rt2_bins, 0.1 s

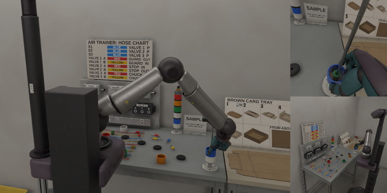R 381 -472 94, 18 38 -91, 90 -43 0, 30, tips 15 14 124, 15 75 126, 7 44 69, -10 42 61, -22 40 55. Base. Camera -793 -395 641, 95 21 -24, 22 -98 1

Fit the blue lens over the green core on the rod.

0 127 127 128 128 128 130 167 128 126 128 128 130 128 128 128 128 128 128 128 128 128 128 128 128 128
